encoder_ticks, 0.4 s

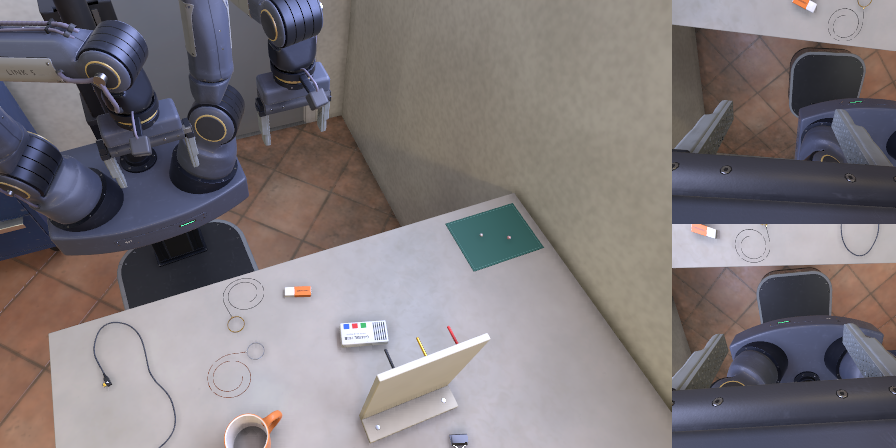R joints -52 22 6 77 -13 97 58, 305 49 394, 0 0 -100, 0 -100 0, 110. L joints 59 -17 51 89 -7 98 -13, 314 291 402, -1 0 -100, -5 -100 0, 94. Torso joints 498. Base. Camera 886 72 1026, -48 27 -83, 42 91 6
1458,2302,2115,2928,1901,3157,2707,110,2721,1857,2623,3065,1968,3166,1898,94,498,0,0,2048

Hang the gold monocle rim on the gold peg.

1458,2303,2115,2928,1901,3157,2707,110,2740,1974,2824,3191,1890,3013,2095,84,498,0,0,2048
